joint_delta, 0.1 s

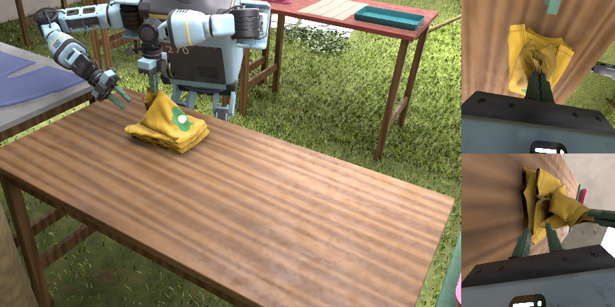R joints 103 76 -96 129 -63 27 -155, 403 -170 101, 19 83 -53, -8 55 83, 30. L joints 137 7 -99 98 -73 81 -16, 430 -41 184, 1 -1 -100, -97 24 -1, 4. Torso joints 378. Base. Camera 1840 501 881, -83 -15 -54, -20 98 3

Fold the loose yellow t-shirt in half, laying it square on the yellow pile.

R472489520503528478412503 L500500500500500500500496 B500500500
